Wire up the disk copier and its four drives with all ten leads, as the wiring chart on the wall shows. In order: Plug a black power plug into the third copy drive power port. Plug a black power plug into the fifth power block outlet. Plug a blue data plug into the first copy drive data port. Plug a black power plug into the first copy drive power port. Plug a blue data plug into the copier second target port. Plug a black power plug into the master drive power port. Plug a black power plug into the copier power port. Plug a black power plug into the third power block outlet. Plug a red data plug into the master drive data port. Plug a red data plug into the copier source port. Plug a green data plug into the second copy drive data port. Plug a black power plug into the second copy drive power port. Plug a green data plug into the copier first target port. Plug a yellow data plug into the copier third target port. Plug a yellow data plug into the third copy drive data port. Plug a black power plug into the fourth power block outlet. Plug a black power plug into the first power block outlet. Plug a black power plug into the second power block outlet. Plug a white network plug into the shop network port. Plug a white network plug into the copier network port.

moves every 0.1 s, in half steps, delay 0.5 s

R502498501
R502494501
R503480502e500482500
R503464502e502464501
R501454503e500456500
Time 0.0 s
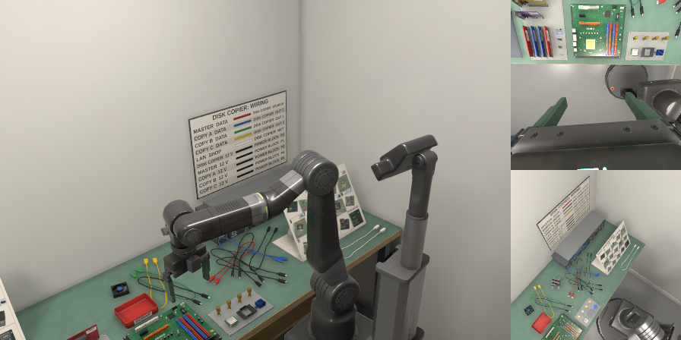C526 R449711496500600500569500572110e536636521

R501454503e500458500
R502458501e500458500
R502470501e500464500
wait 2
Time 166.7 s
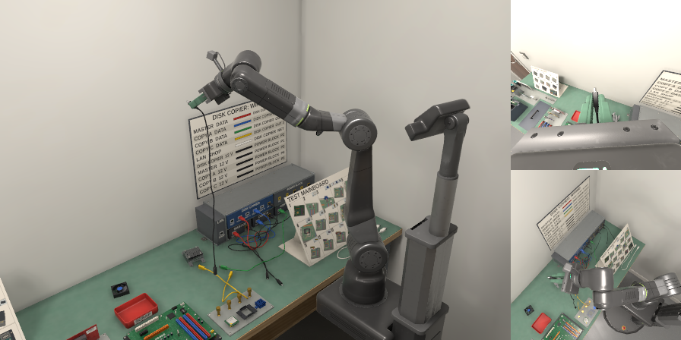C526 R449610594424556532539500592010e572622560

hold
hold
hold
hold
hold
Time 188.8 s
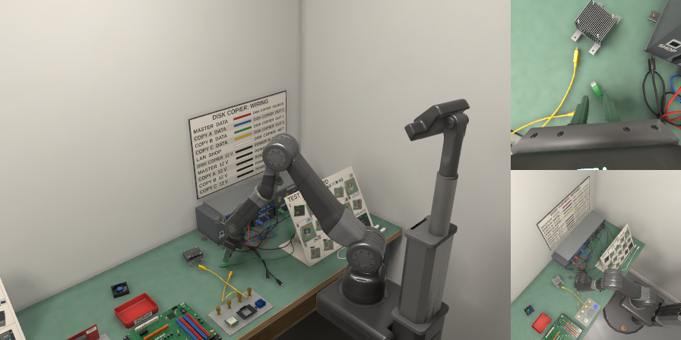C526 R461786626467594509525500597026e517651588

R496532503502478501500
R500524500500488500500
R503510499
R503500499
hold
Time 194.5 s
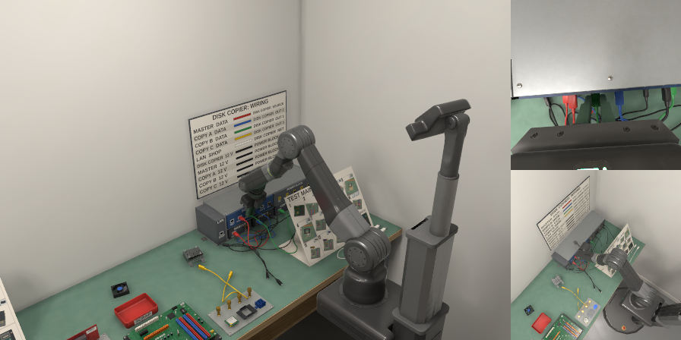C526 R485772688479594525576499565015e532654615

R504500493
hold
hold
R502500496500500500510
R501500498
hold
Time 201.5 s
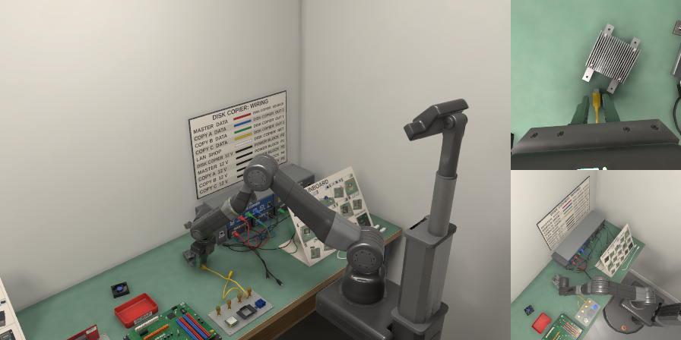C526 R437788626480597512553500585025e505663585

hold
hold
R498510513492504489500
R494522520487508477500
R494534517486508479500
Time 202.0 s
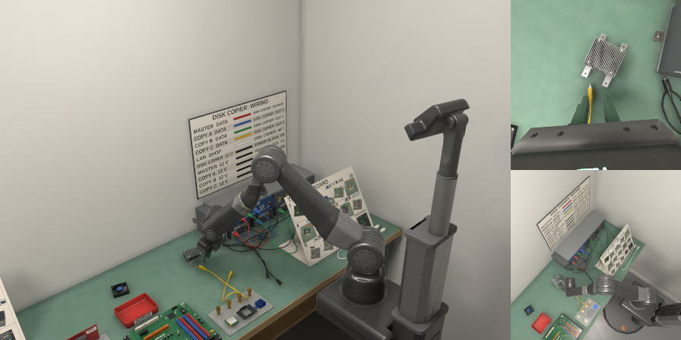C526 R440784626471594518552500585025e508658584

R497536510491504486500
R502524505496502494500
R502508501
hold
hold
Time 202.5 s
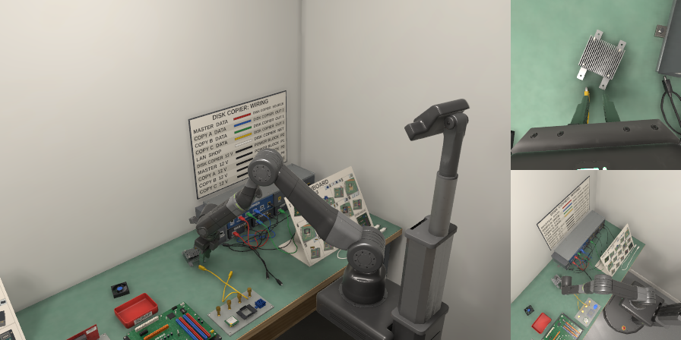C526 R438788629483598512556500583025e504665587

R502500496
R499500493
R497500489
R495500488
R494504486
R492506485
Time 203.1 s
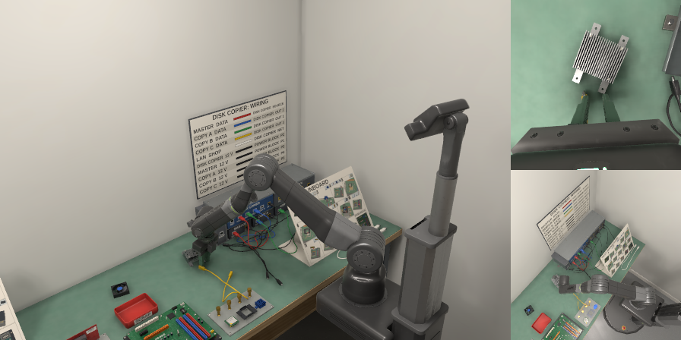C526 R438791630486598510557500582024e502668588

R493508487
R494512490
R496514491500500500503
R496516491500500500503
hold
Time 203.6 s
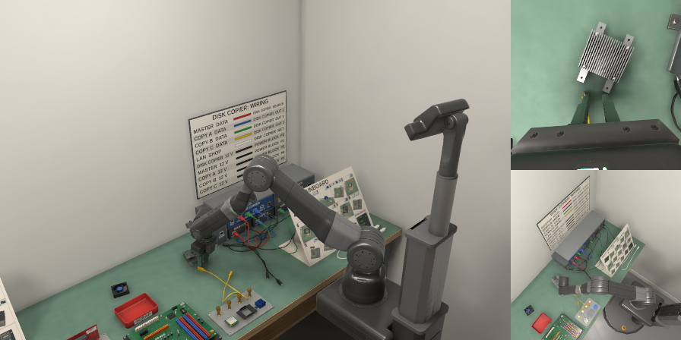C526 R436791627486598510557500582024e501668587

R498512495
R501494494503500504500
R504476488505500507500
R508462484511500514500
R512458481514500521500
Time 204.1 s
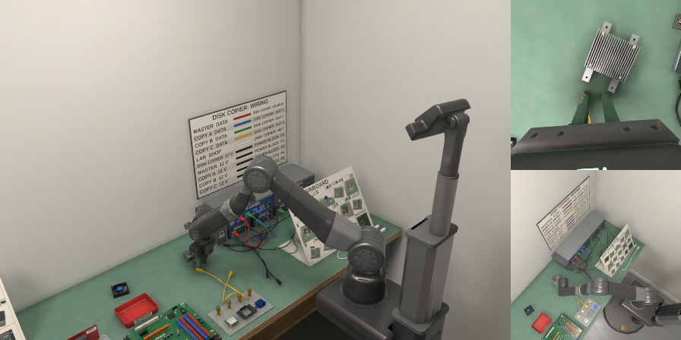C526 R435792625485598510557500582026e500669586

R511472483511500517500
R507486490506500510500
R504494497
R503496499
hold
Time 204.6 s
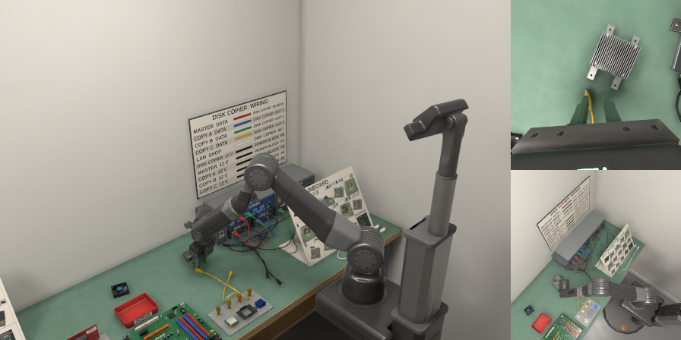C526 R436785622476596517557500583026e505661581

hold
hold
R492508498497490496491
R484518496496482491500
R484528496494482490500
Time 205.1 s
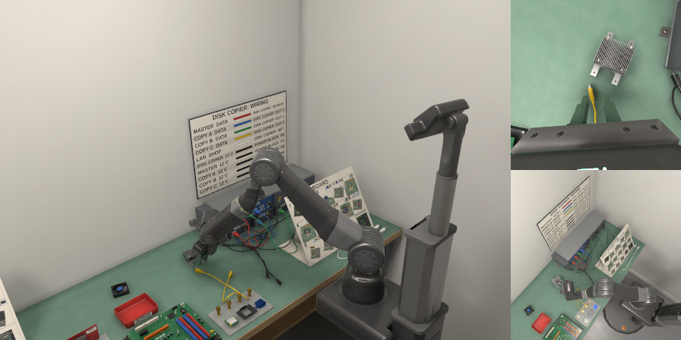C526 R437784621472594519557500582026e506659580

R490530497495486493500
R496532498
R500530500501498498500
R503520499
R503506499
R504500500
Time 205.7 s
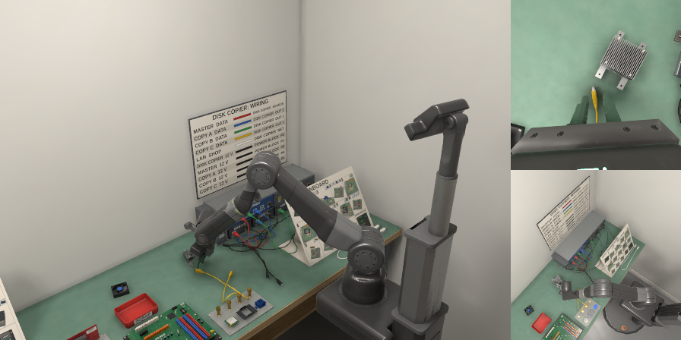C526 R433788620476596513547500588018e502665582

hold
R502500501499500502482
hold
R503498499500500500500
hold
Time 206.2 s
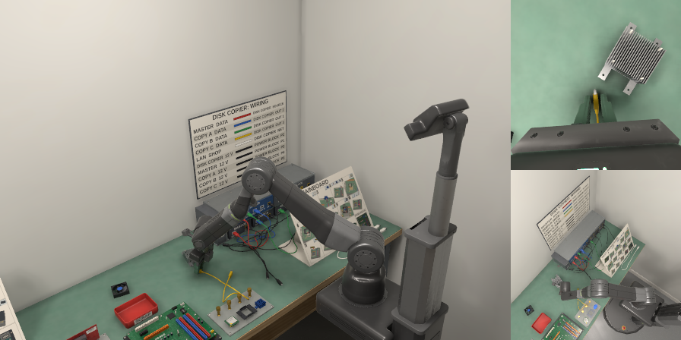C526 R433794620477596513545499589017e500668582

hold
hold
hold
hold
R503466499
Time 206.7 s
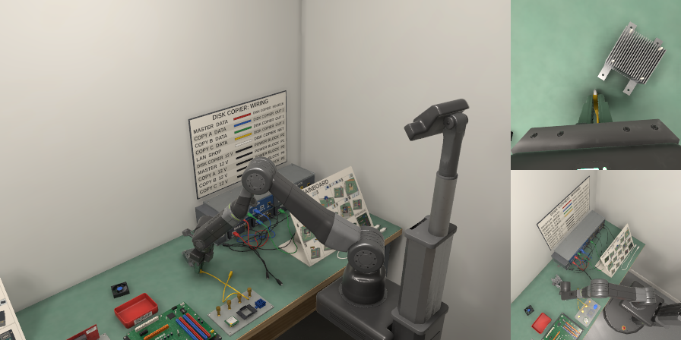C526 R433794620477596512545500589008e500668583

R504434500498500499500
R507416499496498494500
R512412499491496486500
R518404496486494479500
R523398494480492474500
R525394495479490471500
R525398495478486468500
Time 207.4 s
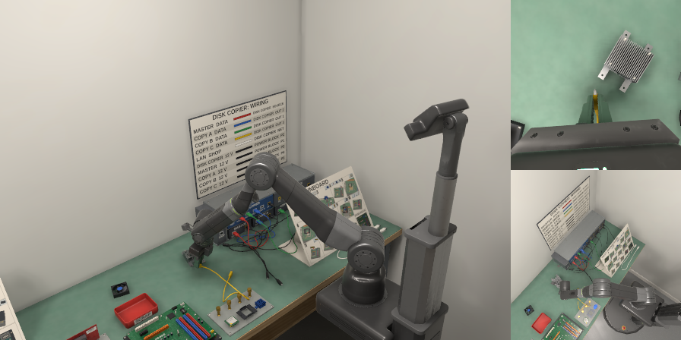C526 R433783620478597511544500590008e505661582

R526416493476480472500
R526446493473472479500
R522500491471466492500
R516550490470462505500
R514576491470462509500
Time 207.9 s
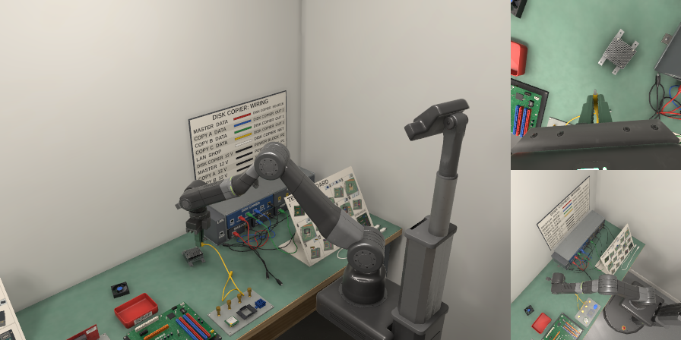C526 R439753618504600491535507593008e511655583

R512580490470464510500
R514580491470464509500
R512578490471466508500
R508572493475470505500
R506566492479474502500
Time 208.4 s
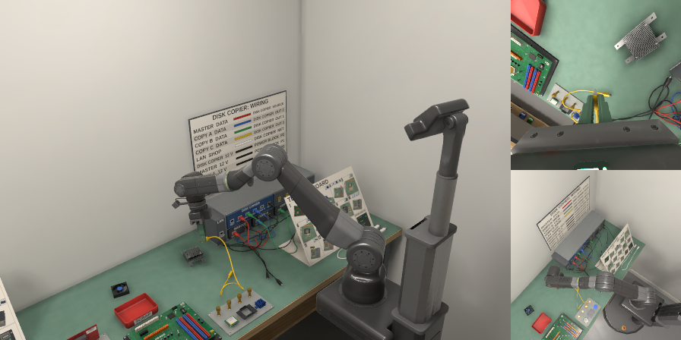C526 R444761616513594468503532595008e507662590

R504556493481480502500
R501550494484484501500
R500546496486484502500
R498540495488486501500
R499524497493492501500
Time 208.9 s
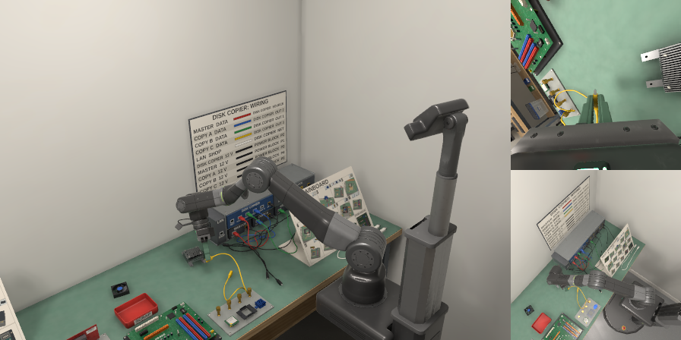C526 R445782614520585451475553581008e499678598

R501510498497496501512
hold
hold
hold
hold
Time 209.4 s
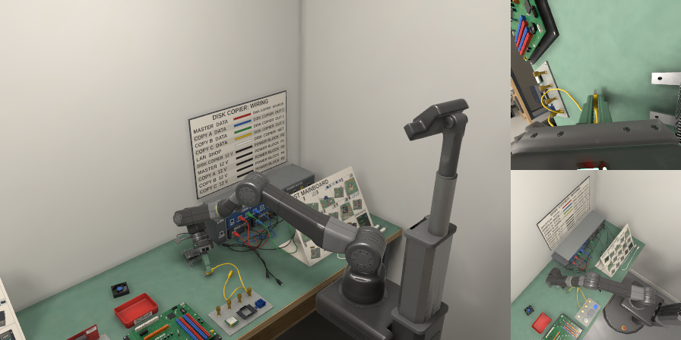C526 R444792613526579445466561572008e493692601

hold
hold
hold
R498480513502500501506
R493466521503500504500
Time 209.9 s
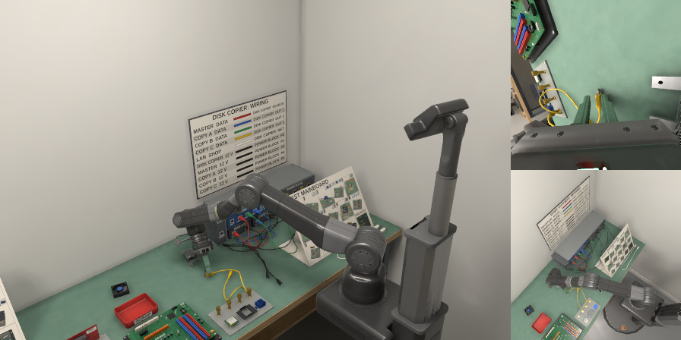C526 R444792612526579445466561571020e493693601

R498472517510500512500
R504486506515502519500
R504490500517500524500
R504492500518500525500
R504492500518500525500
R507492499518498525500
R507492499518498525500
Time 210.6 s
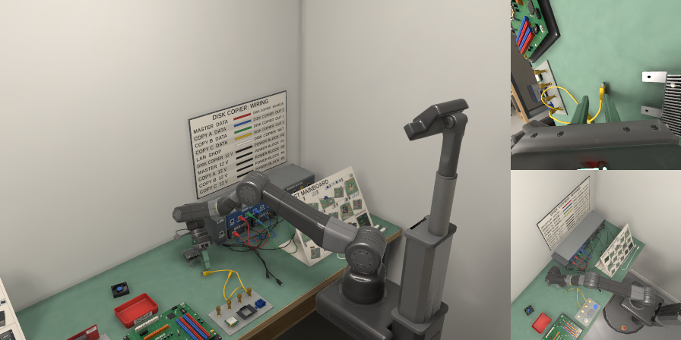C526 R443788616521583449463555575026e496685600

R505492498516498526500
R504492500516496526500
R504492500516494526500
R505490498515494528500
R505490498513496527500
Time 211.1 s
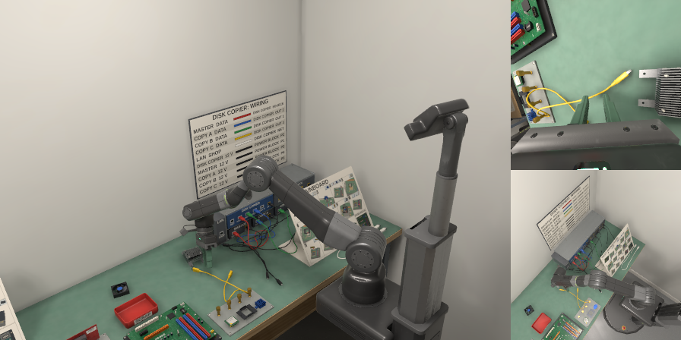C526 R444786616498594466451529582026e503669595

R504492500509496518500
R503496499504498509500
hold
hold
hold
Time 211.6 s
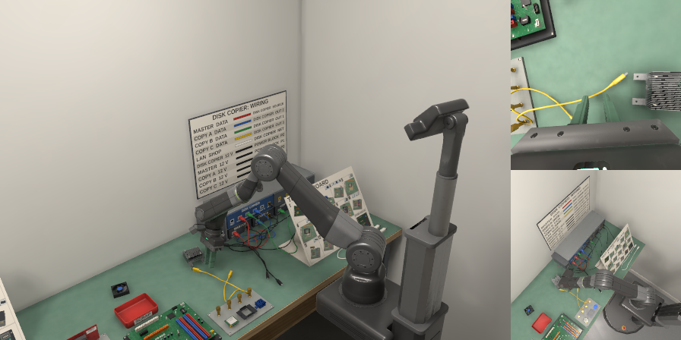C526 R445784615477595477444506582026e510659591

R496498503500514500494
R491498504503528499500
R487496504502536496500
R486496506502538496500
R486498506501538498500
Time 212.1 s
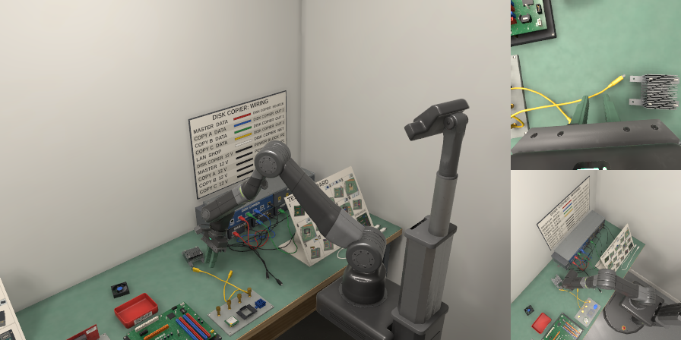C526 R445784615472594480443500582026e511658591

R486498506501538498500
R487498507502538496500
R486498506502538496500
R487496504501540498500
R488496505499540497500
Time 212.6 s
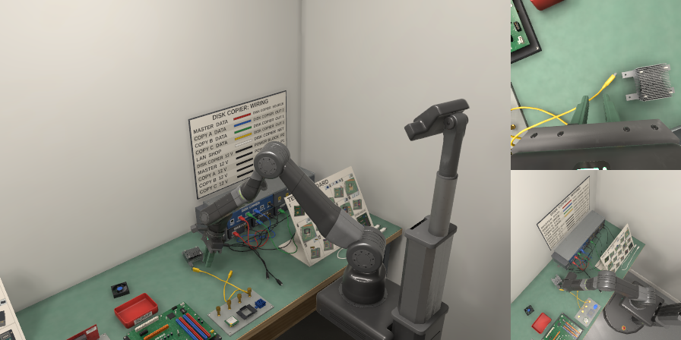C526 R441783617470595490468500595026e510657588

R488496505499538497500
R487498507499538497500
R488498505499538497500
R489498503499534497500
R495496502501522498500
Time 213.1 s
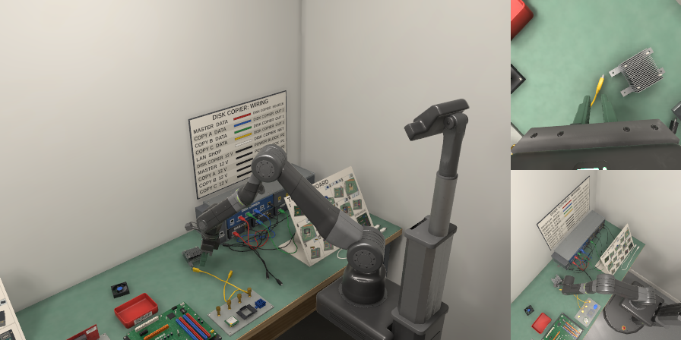C526 R437783619471596502508500600020e508659584

R499498502500510500500
R502498501500504500500
R502498501500502500500
hold
hold
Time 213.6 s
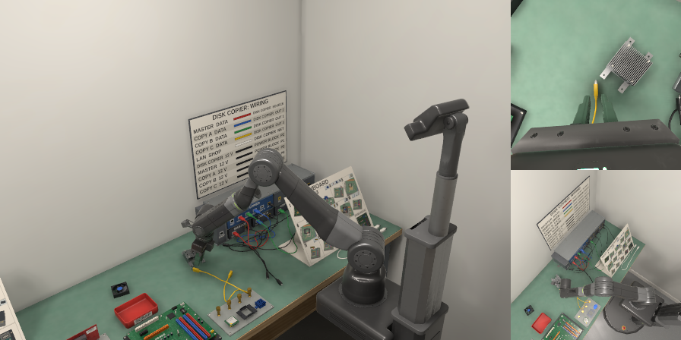C526 R433783620476597510538500592020e505661582

R494520504
R485544508
R487550507
R496538503
R503520499
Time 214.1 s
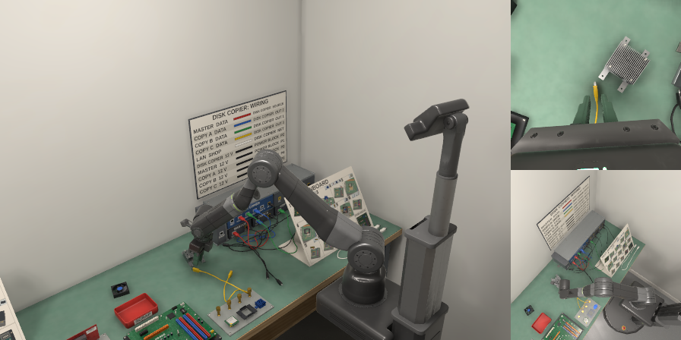C526 R433783620476597511540500592020e505661582

R503508499
hold
hold
R503498499500498500480
hold
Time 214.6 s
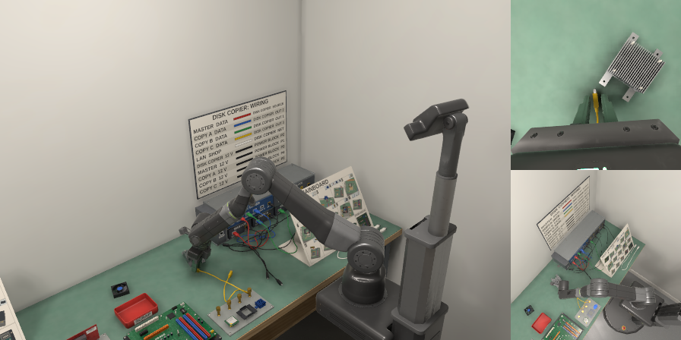C526 R430794621477597511540500592020e499669584

hold
hold
hold
hold
hold
hold
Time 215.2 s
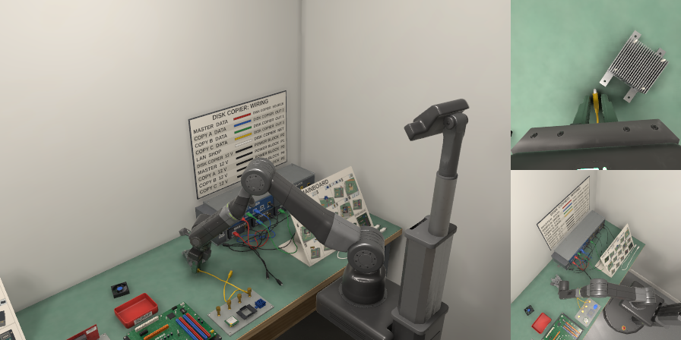C526 R430794621476597510539500592013e499669584

R503464499
R503428499502502501500
R507408499
R512404499501504503500
R518400500502508505500
R523396498503510508500
R526392498504512509500
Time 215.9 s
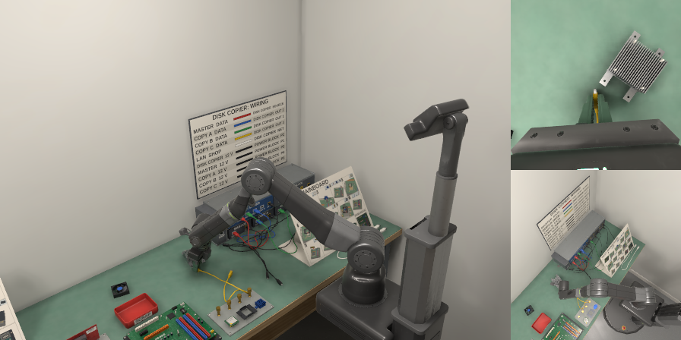C526 R430789621476597511540500592008e502665583

R530392499504514509500
R530392499506514510500
R530392498506514510500
R530392498506514510500
R530392498506514510500
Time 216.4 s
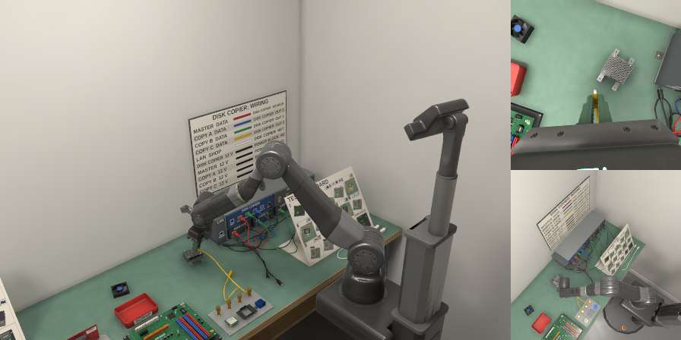C526 R434762621472595514546500589008e518648578

R532392499506514510500
R532392499507514508500
R532394499507516508500
R534394499507516508500
R536396500509516509500
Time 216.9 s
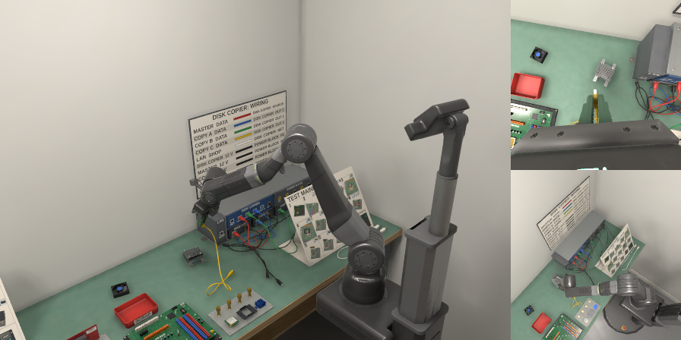C526 R442732620466591524557500582008e537633572

R538398501509516509500
R540402500509516509500
R543404500511516510500
R545406501511518510500
R545408501511518510500
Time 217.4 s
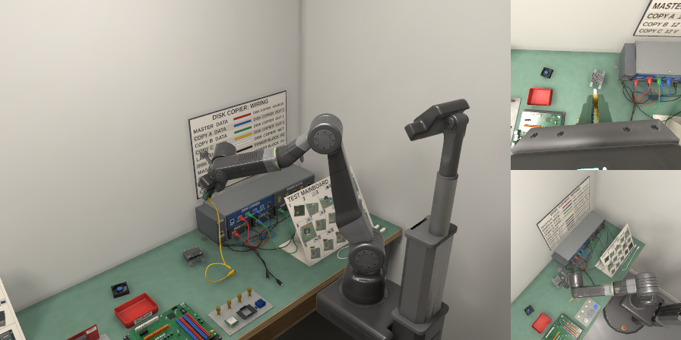C526 R450703620463586535568500573008e556626566

R545408501513518509500
R545408501513518509500
R541412503512516508500
R537416503511516505500
R528418503511514505500
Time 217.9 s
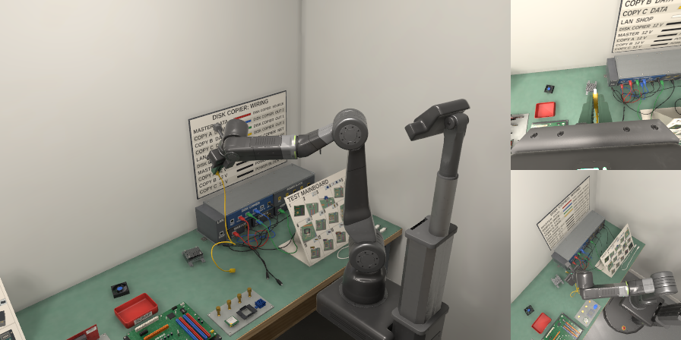C526 R461676620462578549579500561008e572622563

R520422501511510505500
R514426503509508505500
R512428504509508505500
R510432503507508504500
R508440502507508504500
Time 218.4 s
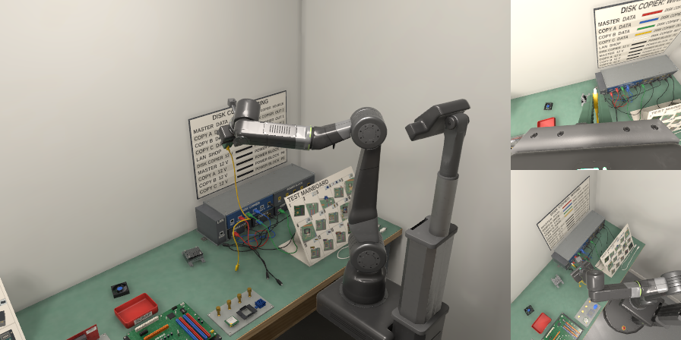C526 R472652620465569563588500548008e581621561

R504464502
hold
hold
R504500502
hold
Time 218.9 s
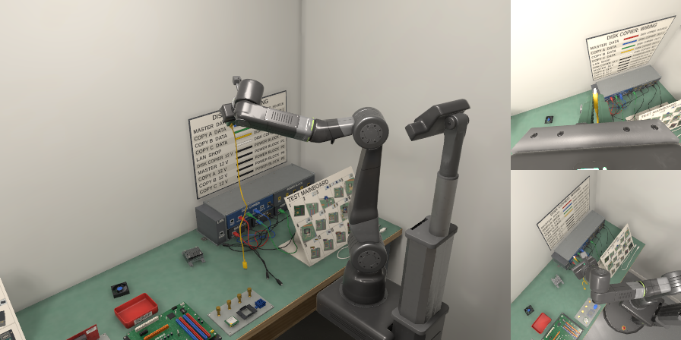C526 R476632620468563571591501541008e580621561

hold
hold
R500500500
hold
hold
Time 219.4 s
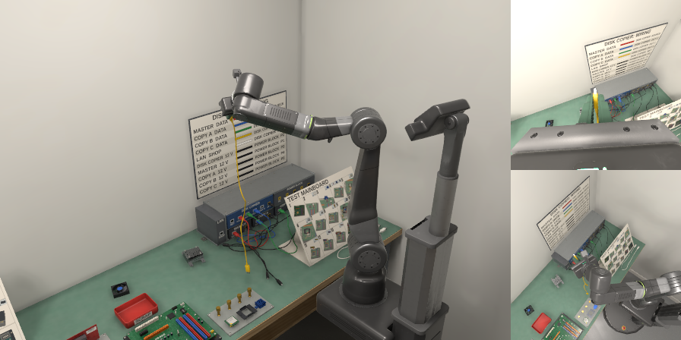C526 R476630621469562572592501540008e579621561

hold
hold
hold
hold
hold
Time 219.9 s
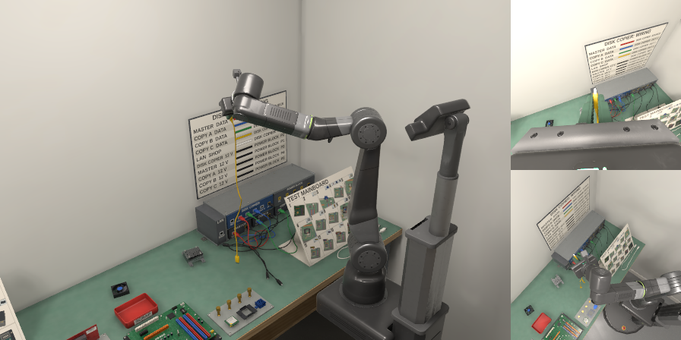C526 R476630621469562572592501540008e579621561

hold
hold
hold
hold
hold
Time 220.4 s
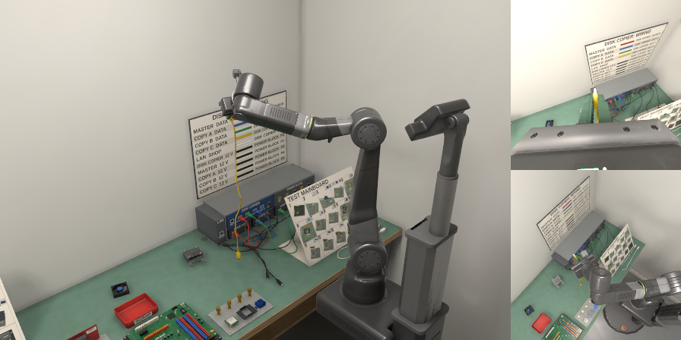C526 R476630621469562572592501540008e579621561

hold
hold
hold
hold
hold
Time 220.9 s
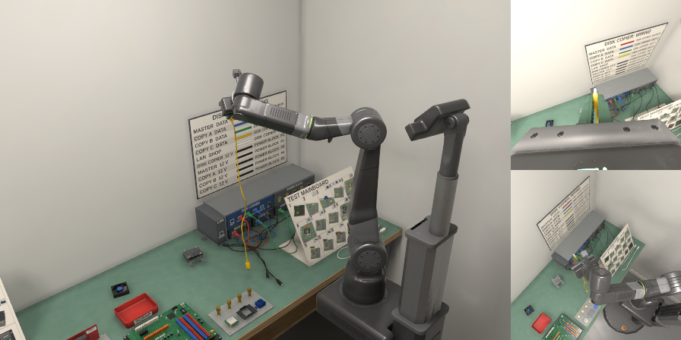C526 R476630621469562572592501540008e579621561

hold
hold
hold
hold
hold
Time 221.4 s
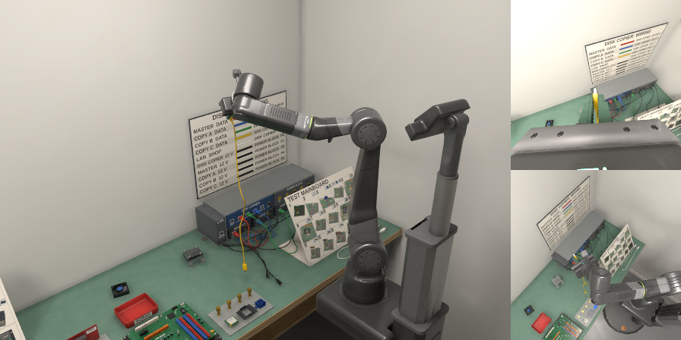C526 R476630621469562572592501540008e579621561

hold
hold
hold
hold
hold
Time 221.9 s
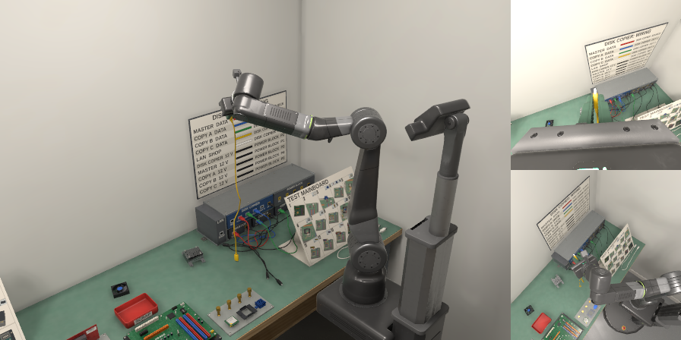C526 R476630621469562572592501540008e579621561

hold
hold
hold
hold
hold
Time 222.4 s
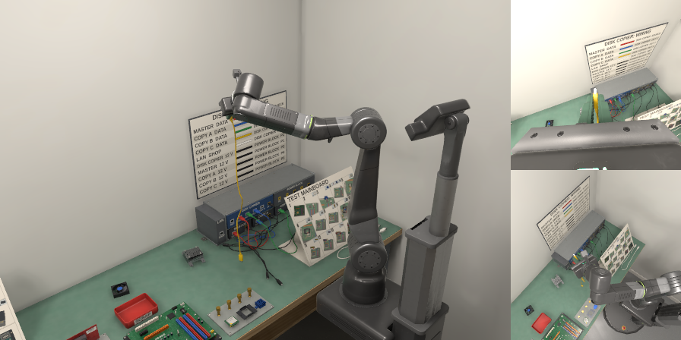C526 R476630621469562572592501540008e579621561

hold
hold
hold
hold
hold
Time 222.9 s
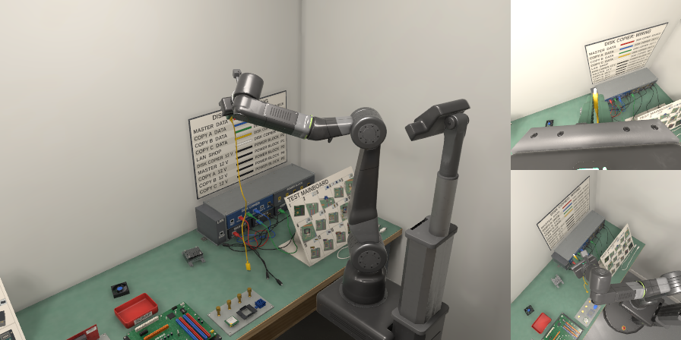C526 R476630621469562572592501540008e579621561

hold
hold
hold
hold
hold
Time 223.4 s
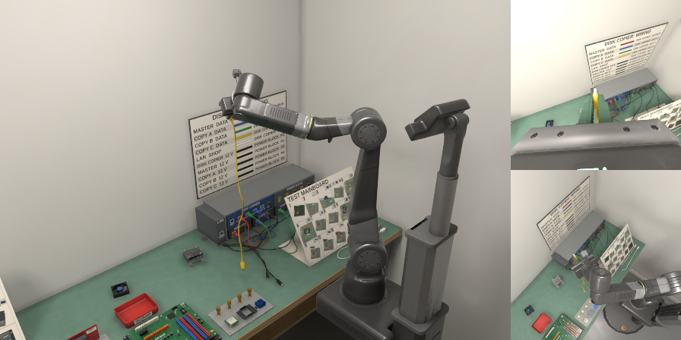C526 R476630621469562572592501540008e579621561

hold
hold
hold
hold
hold
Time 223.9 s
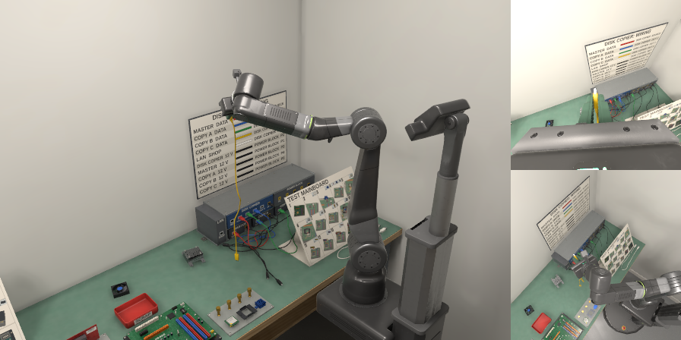C526 R476630621469562572592501540008e579621561

hold
R505506498500512500500
R508514497500524500500
R508518497499530497500
R508518497498530499500
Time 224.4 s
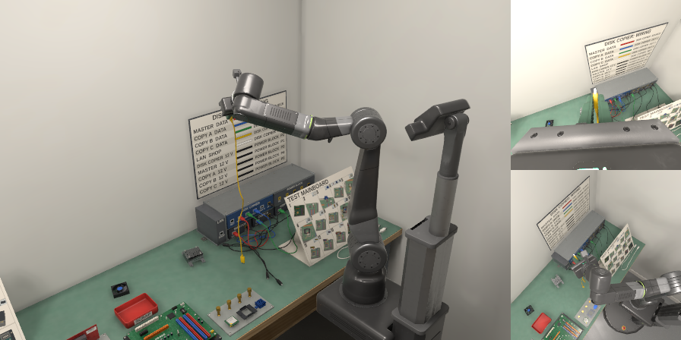C526 R476630621469562572592501540008e579621561

R509516496498530499500
R511516497498530499500
R509518496498530499500
R507522495496530500500
R505536494494524499500
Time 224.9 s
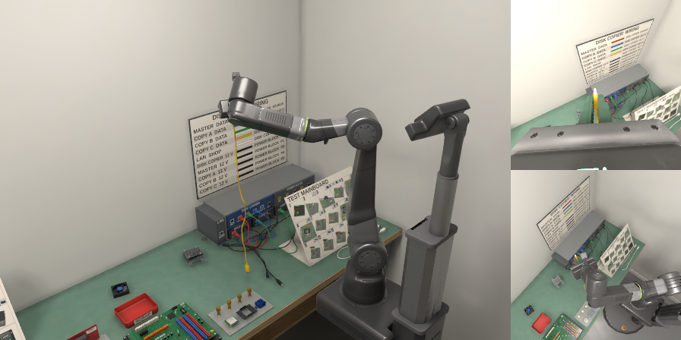C526 R477633620482562576597500523008e573622561

R499550493491518500500
R488562489488512501500
R472566484487508503500
R456570475488504501500
R444570469488502501500
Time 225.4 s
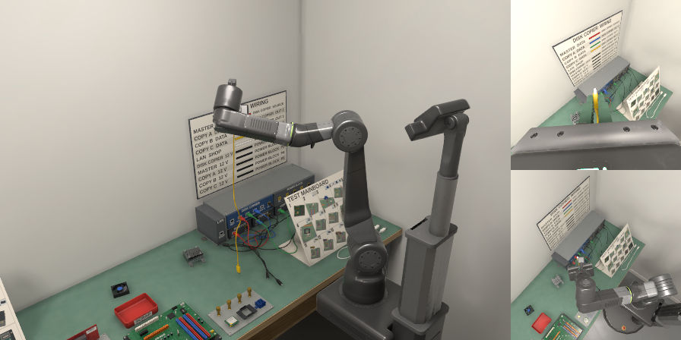C526 R478640618505565576600500494008e563624561

R439570466488502501500
R440570467490500502500
R440570467489500503500
R442568468489500503500
R441568470490500502500
